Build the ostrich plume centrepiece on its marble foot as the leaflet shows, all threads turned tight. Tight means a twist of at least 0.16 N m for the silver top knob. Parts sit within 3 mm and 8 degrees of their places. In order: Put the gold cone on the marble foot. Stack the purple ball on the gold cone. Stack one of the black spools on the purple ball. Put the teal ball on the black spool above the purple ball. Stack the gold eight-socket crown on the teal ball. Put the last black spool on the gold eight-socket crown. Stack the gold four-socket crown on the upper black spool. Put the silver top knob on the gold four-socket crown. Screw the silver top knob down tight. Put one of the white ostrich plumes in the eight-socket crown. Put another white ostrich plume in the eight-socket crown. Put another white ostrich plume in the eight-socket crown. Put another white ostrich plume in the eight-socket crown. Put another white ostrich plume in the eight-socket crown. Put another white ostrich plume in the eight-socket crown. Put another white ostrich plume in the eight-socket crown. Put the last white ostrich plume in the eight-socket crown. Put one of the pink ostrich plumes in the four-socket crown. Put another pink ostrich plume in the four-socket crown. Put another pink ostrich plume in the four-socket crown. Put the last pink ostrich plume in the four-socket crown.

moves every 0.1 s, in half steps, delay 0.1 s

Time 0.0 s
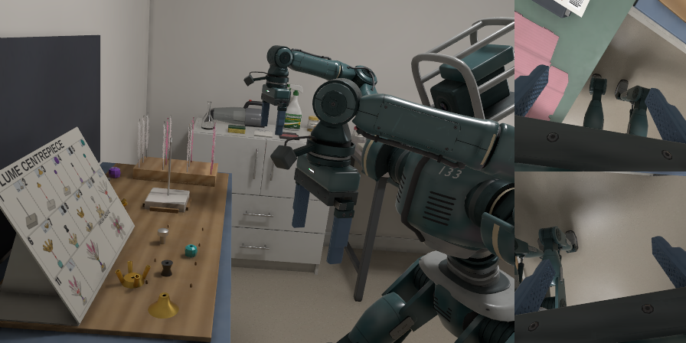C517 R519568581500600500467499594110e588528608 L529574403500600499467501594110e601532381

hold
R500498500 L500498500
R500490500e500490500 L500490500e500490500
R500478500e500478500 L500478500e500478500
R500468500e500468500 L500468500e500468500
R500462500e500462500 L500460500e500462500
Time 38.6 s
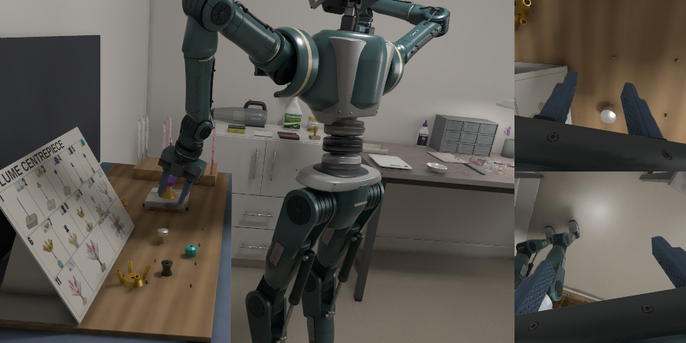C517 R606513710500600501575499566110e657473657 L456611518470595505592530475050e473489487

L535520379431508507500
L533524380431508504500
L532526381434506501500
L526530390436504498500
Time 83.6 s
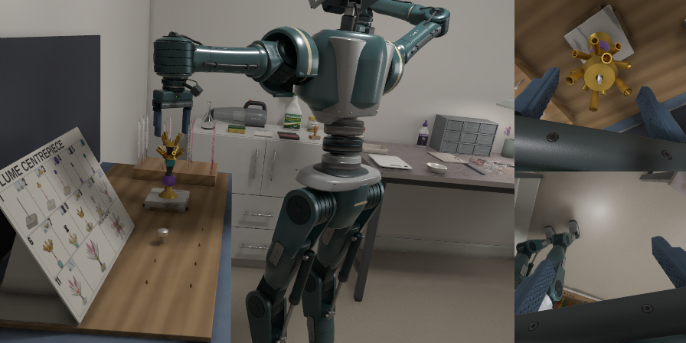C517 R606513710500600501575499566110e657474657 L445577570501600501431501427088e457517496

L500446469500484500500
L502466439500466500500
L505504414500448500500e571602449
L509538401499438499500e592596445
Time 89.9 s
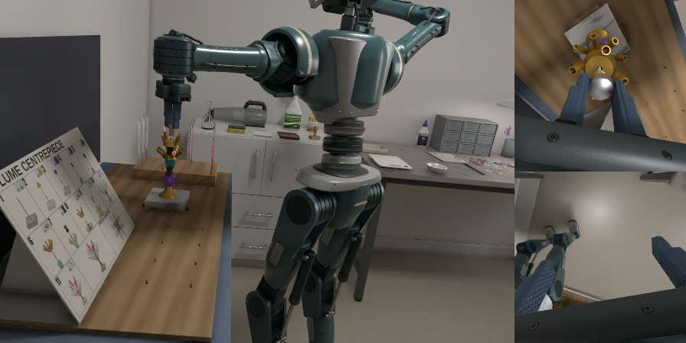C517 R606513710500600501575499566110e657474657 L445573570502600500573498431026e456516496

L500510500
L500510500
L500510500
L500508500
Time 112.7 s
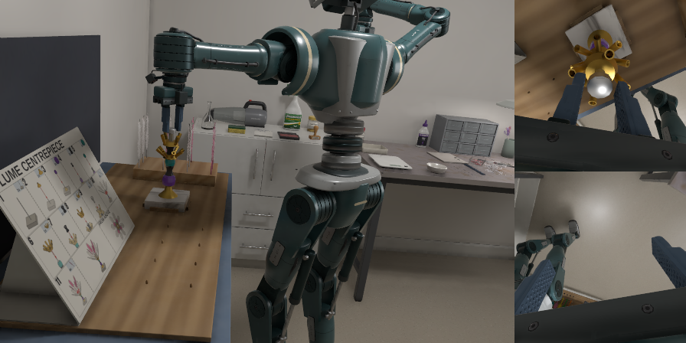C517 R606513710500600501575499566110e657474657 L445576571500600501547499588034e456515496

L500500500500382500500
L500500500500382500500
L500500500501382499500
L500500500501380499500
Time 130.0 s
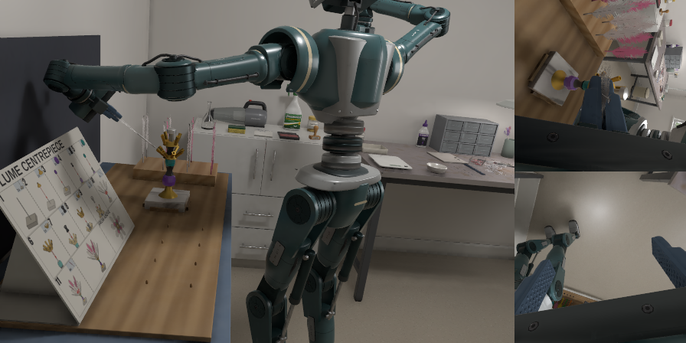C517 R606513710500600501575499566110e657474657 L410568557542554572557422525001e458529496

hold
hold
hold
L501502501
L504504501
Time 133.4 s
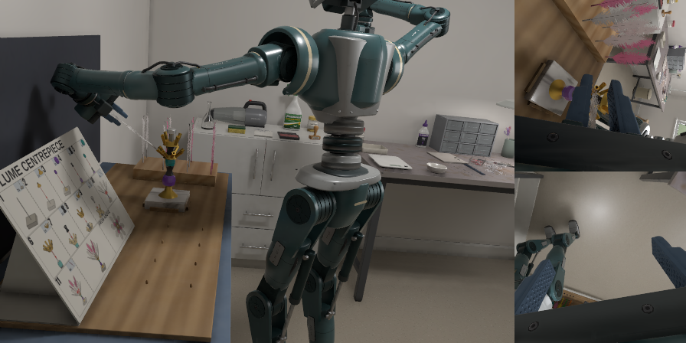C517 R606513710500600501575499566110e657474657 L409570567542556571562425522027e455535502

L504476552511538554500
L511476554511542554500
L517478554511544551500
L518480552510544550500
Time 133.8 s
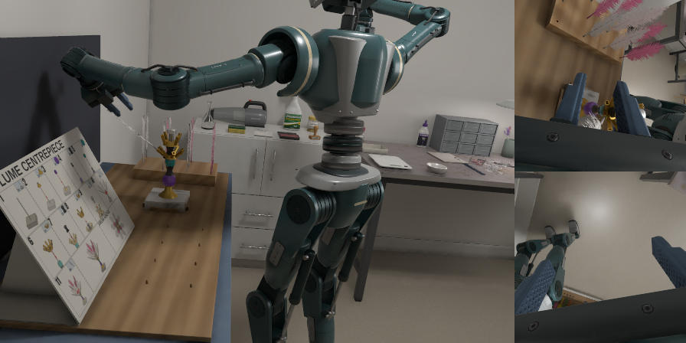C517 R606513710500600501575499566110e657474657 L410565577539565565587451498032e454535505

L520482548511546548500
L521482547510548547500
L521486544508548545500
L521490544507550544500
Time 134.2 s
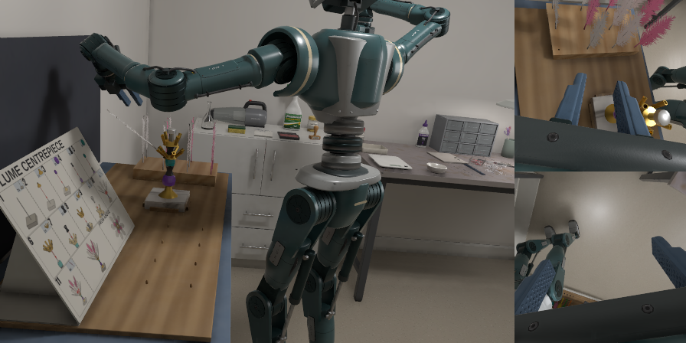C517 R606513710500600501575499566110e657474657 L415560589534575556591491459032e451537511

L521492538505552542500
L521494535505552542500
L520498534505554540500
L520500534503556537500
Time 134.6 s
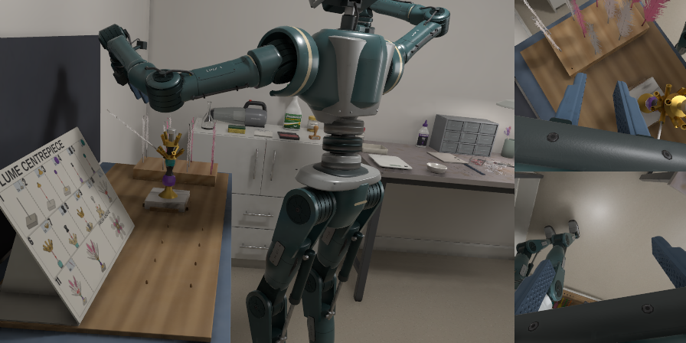C517 R606513710500600501575499566110e657474657 L419559598528583548566519427032e448539518

L520502531501556535500
L518504530501558535500
L518506527500558534500
L518508527501560533500
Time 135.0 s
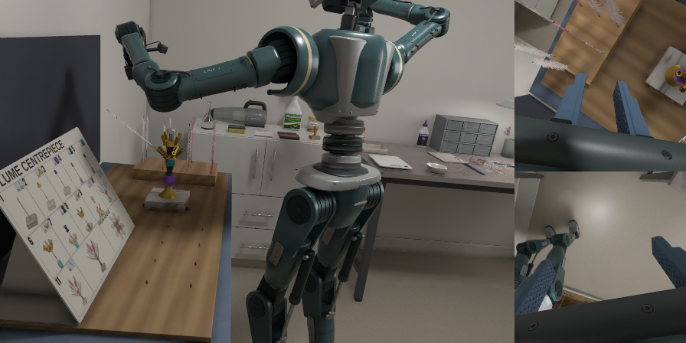C517 R606513710500600501575499566110e657474657 L423559604523589539528532409032e447540524

L515512527498560530500
L514514526497560528500e491490528
L514514526497562525500
L514514523497564525500
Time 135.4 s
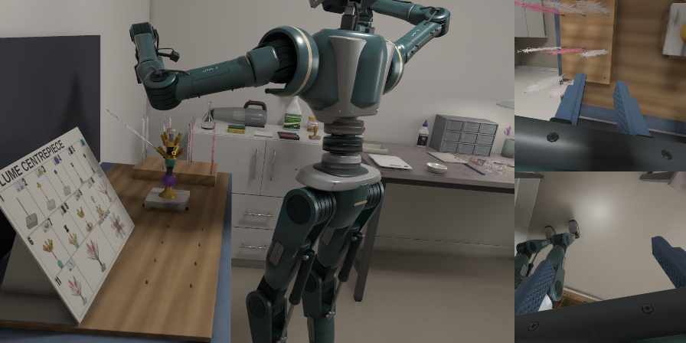C517 R606513710500600501575499566110e657473657 L427561610517594528477532408032e445539531

L511518523494564523500e493490530
L508520523493564521500e491484528
L510522524493564518500
L510524524493564518500
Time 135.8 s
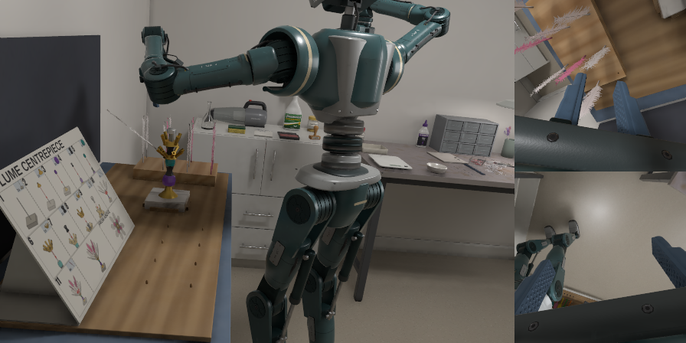C517 R606513710500600501575499566110e657474657 L429565615511598517432520429032e443537537

L506526525491564517500
L504532524489566514500
L503538525487564513500
L501540524490556510500
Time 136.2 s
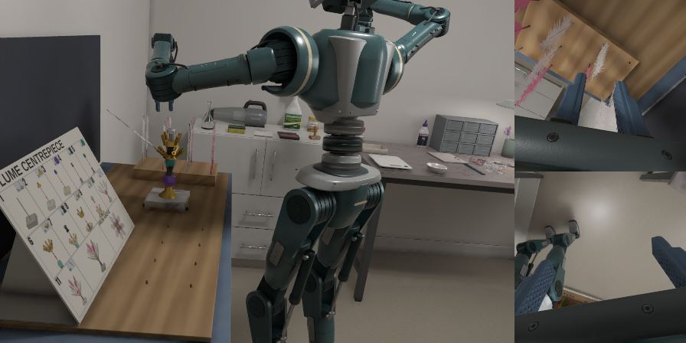C517 R606513710500600501575499566110e657474657 L431572621503600505403504476032e443538548

L501536516494534506500
L500528506497514503500
L500516503
hold
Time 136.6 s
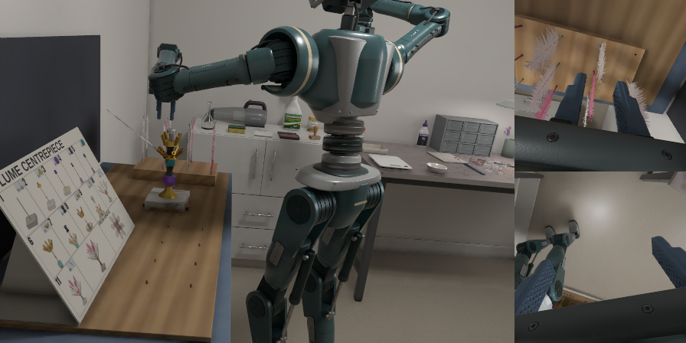C517 R606513710500600501575499566110e657474657 L431579624500600500400500498032e444539551

L500500500
hold
L499504499
L500516500
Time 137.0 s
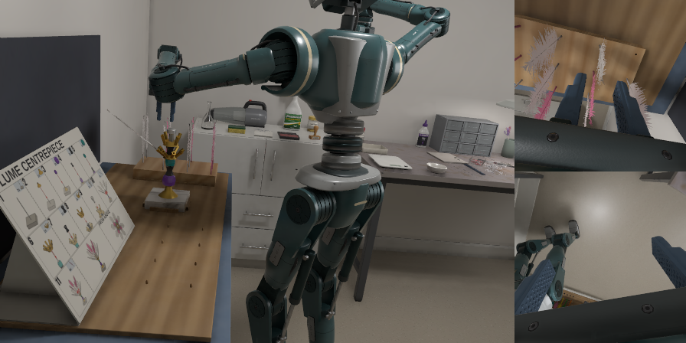C517 R606513710500600501575499566110e657474657 L431580624500600501400500497032e444539551

L500532500
L500550500
L500562500
L500562500
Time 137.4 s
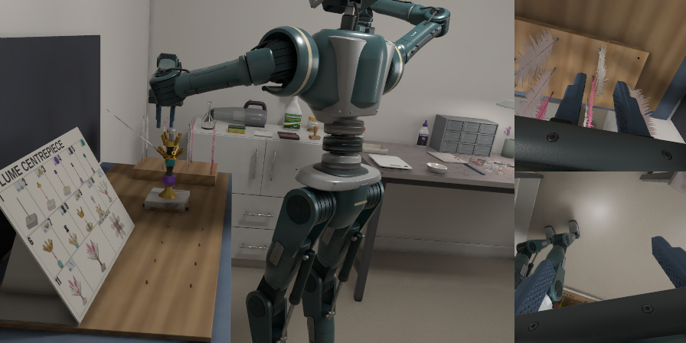C517 R606513710500600501575499566110e657474657 L431590624500600500400500497032e445543550

L500552500
L500538500
L500524500
L500512500
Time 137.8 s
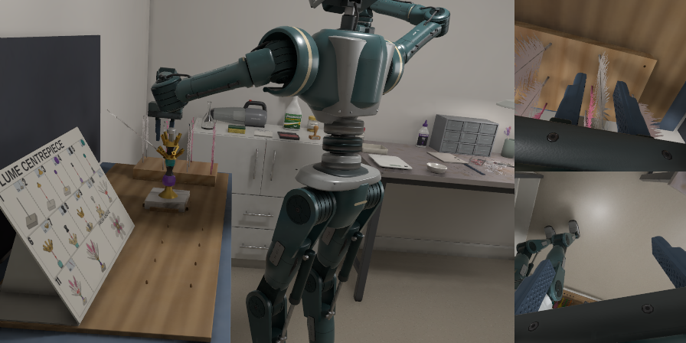C517 R606513710500600501575499566110e657474657 L431599624500600500400500497032e446546550

hold
hold
L500500500500500500468
hold
hold
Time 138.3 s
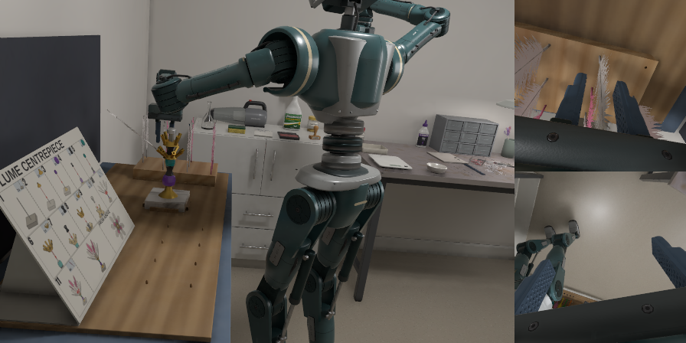C517 R606513710500600501575499566110e657474657 L431599624500600500400500497022e446546550

hold
hold
hold
hold
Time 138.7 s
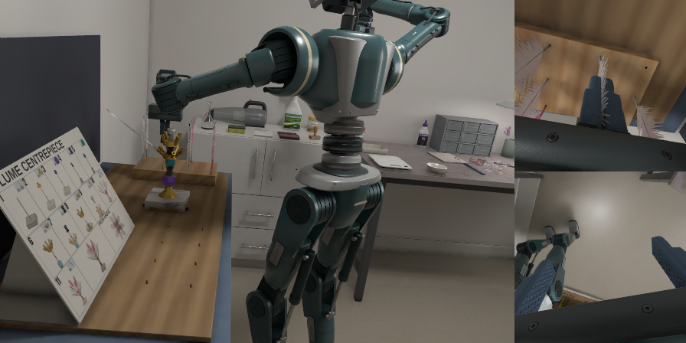C517 R606513710500600501575499566110e657474657 L431599624500600500400500497001e446546550

hold
L499486499
L499472499500498500500
L499456499
L499444496501496499500
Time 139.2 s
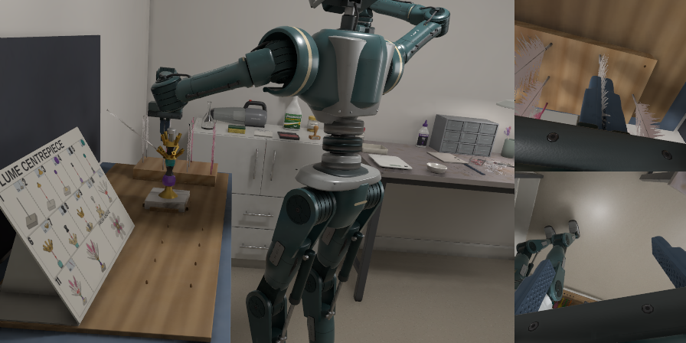C517 R606513710500600501575499566110e657474657 L431595624501600501400501496001e446544550

L497434480511482494500
L496430459524464487500
L490432436530456482500
L485436422530454479500
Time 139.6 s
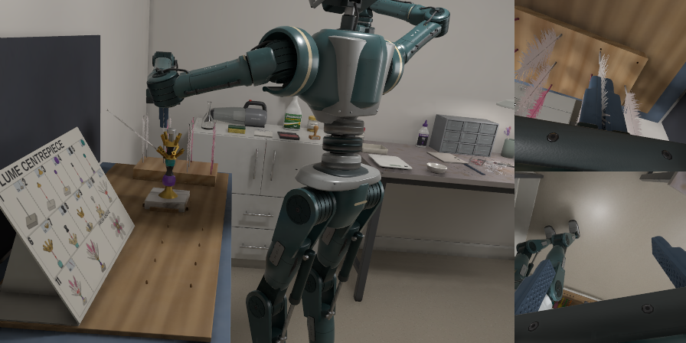C517 R606513710500600501575499566110e657474657 L430581618506599513403509479001e444540535

L483444412527456476500
L482450408527458473500
L483456404526460472500
L484462401524462470500
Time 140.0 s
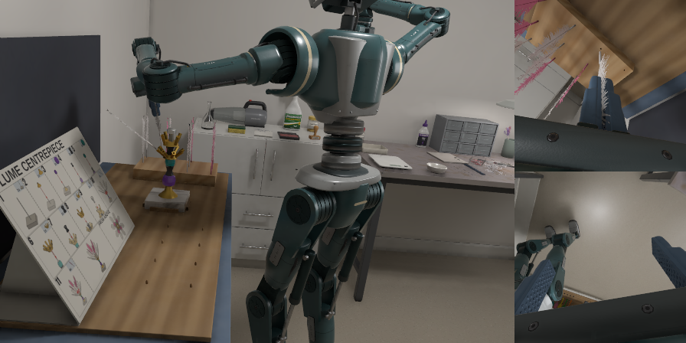C517 R606513710500600500575500566110e657474657 L427570601514593534416530455001e448532514

L485466400521464468500
L486470398520466466500
L488478397519468468500
L491482394519470468500
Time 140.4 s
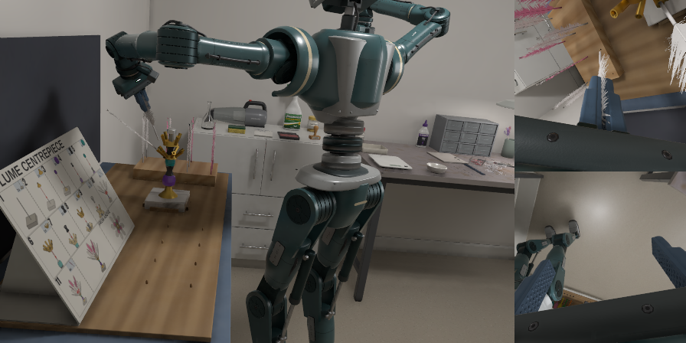C517 R606513710500600501575499566110e657474657 L423562576523580556444558441001e463502491

L498486393519472468500
L506494393516476468500
L516504394511484475500
L525512400507490484500
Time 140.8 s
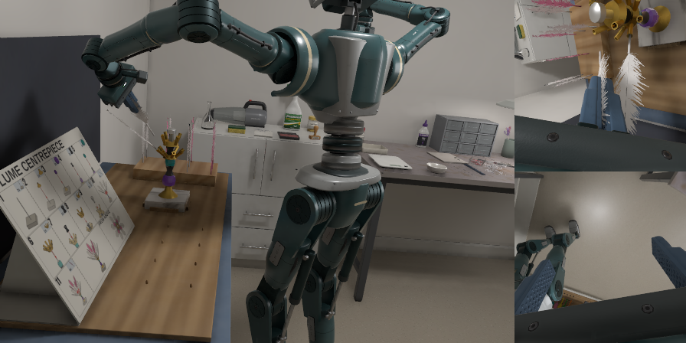C517 R606513710500600501575499566110e657474657 L422560555528567569469574440001e470495486

L533522417503496492500
L540530438
L533530473
L520524500
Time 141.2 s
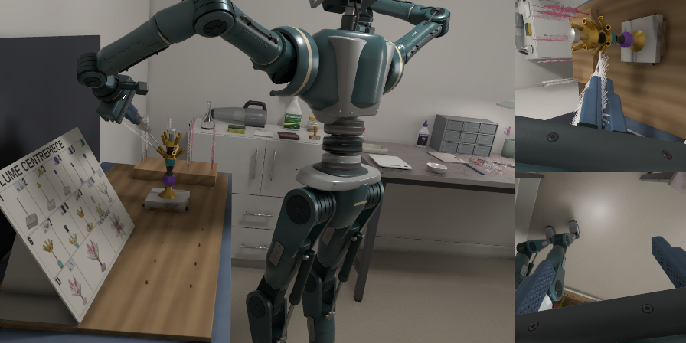C517 R606513710500600501575499566110e657474657 L429565536529562572477578442001e476491483

L510514507
L503504503
hold
hold
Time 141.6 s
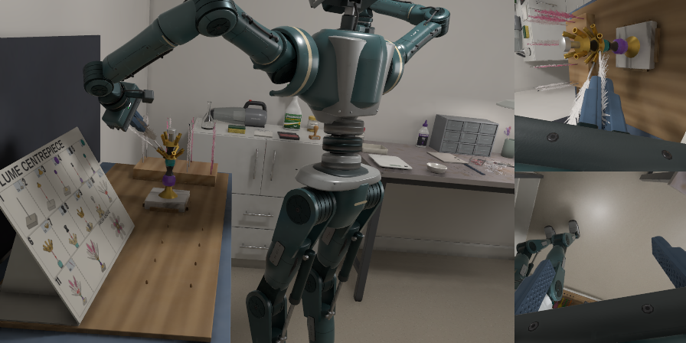C517 R606513710500600501575499566110e657474657 L432568536530563572477578442001e477491483

hold
L501502501
L503502503500498500500
L503504506
L501506507
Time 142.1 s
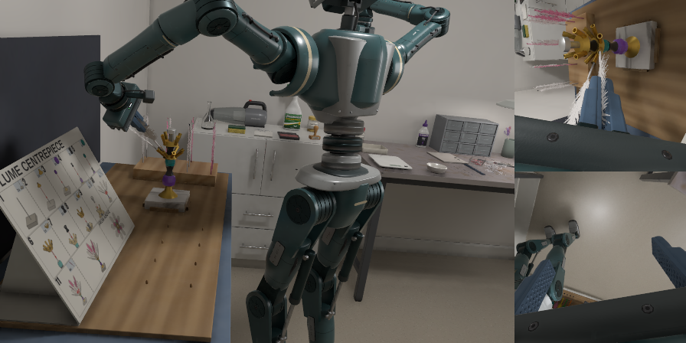C517 R606513710500600501575499566110e657474657 L432568537529563572478578441001e477491483

L501508510
L503508508
L503508508
L504508507
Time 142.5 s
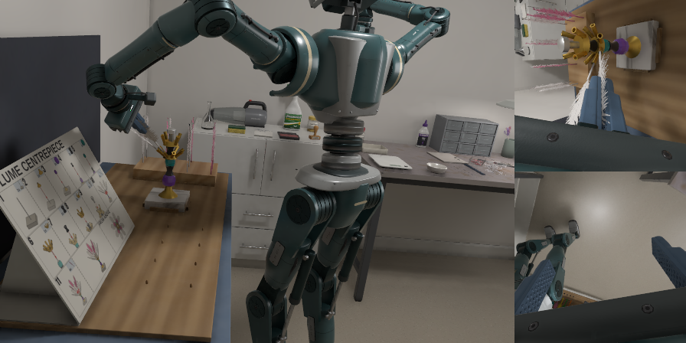C517 R606513710500600501575499566110e657474657 L432570539529563572478578441001e476491483

L506508509
L504506507
L504506507500502500500
L506508509
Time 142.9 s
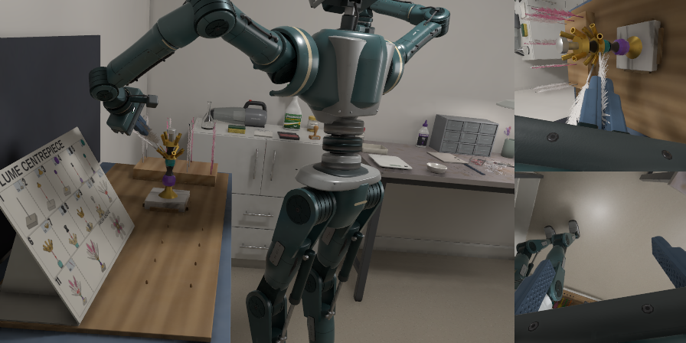C517 R606513710500600501575499566110e657474657 L433572540528563572477578441001e476492483

L506508509
L504508507
L503506506
hold
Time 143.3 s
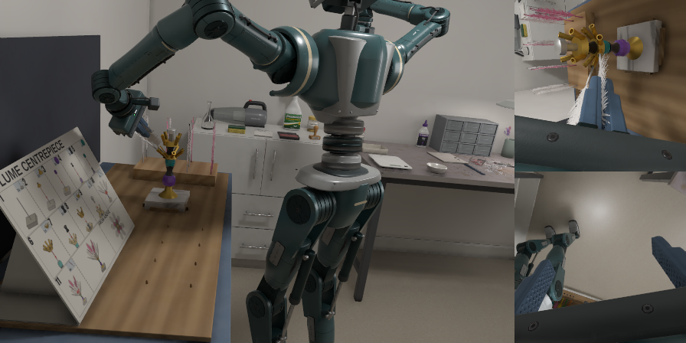C517 R606513710500600501575499566110e657474657 L434573542528563572477578442001e475492483

L500500500500500500500
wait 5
L500500500499500499517
hold
hold
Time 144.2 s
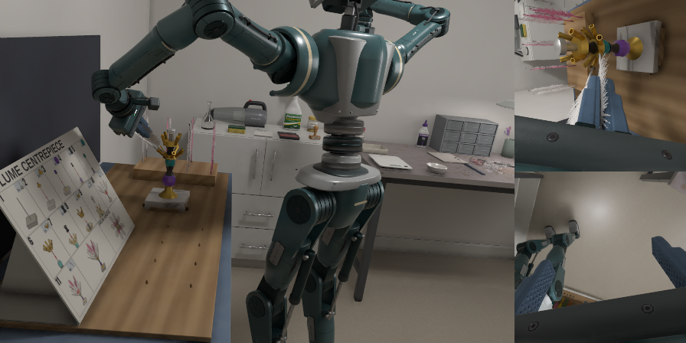C517 R606513710500600501575499566110e657474657 L434573542529563572478578441012e475492483

hold
hold
hold
L487500504
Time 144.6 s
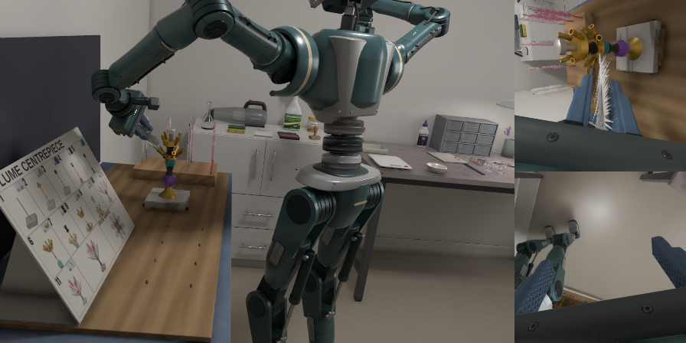C517 R606513710500600501575499566110e657474657 L434573542529563572478578441018e475492483

L470496513499502499514
L448480532
L429460548
L433438560
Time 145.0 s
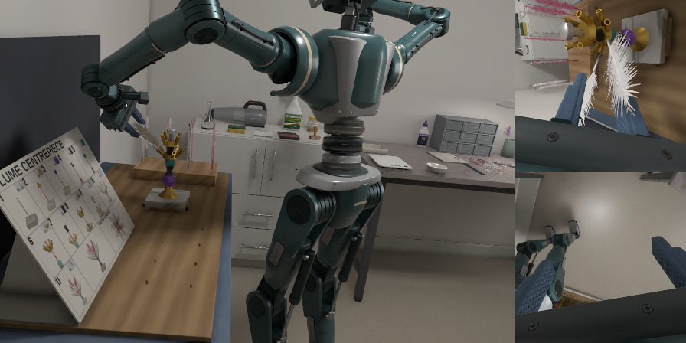C517 R606513710500600501575499566110e657474657 L423569548530563571478577441032e469497486

L445424566
L454418573
L460420579500498500500
L464428586497488492500
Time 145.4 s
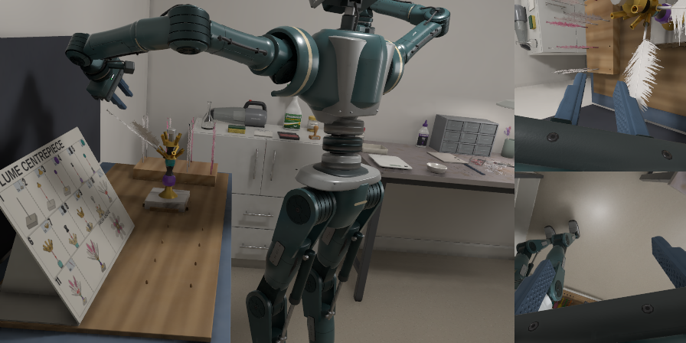C517 R606513710500600501575499566110e657474657 L413551564530564571478577440032e462505491

L467436595492478483500
L470450603487464473500
L471468607485454465500e452578573
L477488605483448460500e460552573
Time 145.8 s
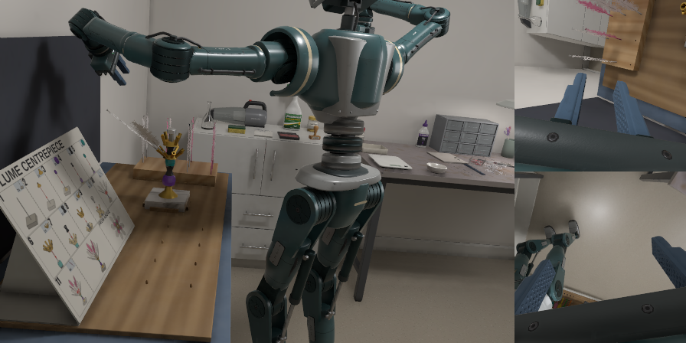C517 R606513710500600501575499566110e657474657 L407541583526564572502574433032e455519499

L485504599483446460500e469534565
L492522589485444459500e479524549
L495532583486444458500e486516540
L500542576487444459500e489518537
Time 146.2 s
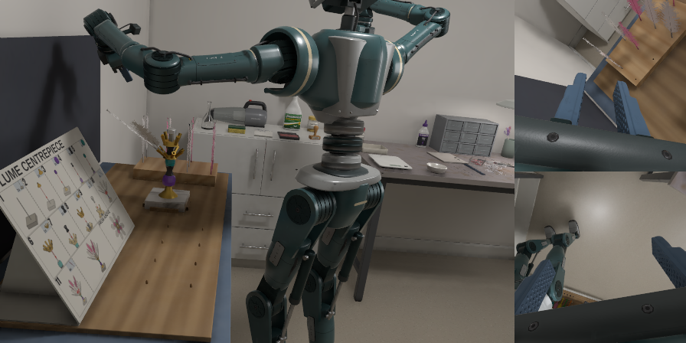C517 R606513710500600501575499566110e657474657 L404544606516567572556554437032e447528516

L504550575489444458500e493522532
L508560571492444458500
L511566568493444459500
L517572565493444459500
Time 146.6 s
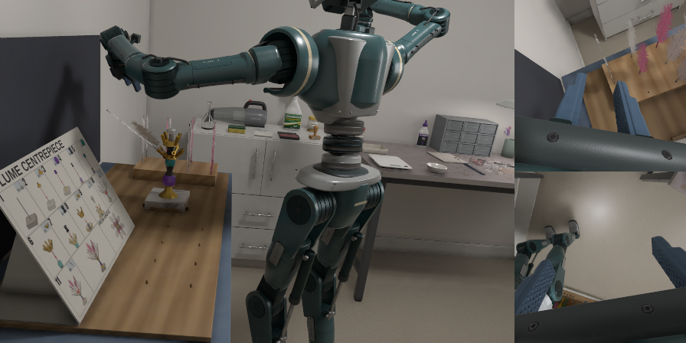C517 R606513710500600501575499566110e657474657 L405555620508569572587531460032e445532521

L520576559495444460500
L520578554496452465500
L518576544497462472500
L511558528499478484500
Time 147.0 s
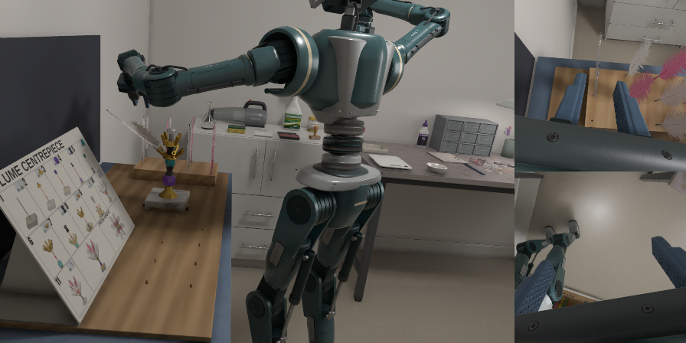C517 R606513710500600501575499566110e657474657 L410573634500570571600501498032e445540529

L506536514
L500516506
hold
hold
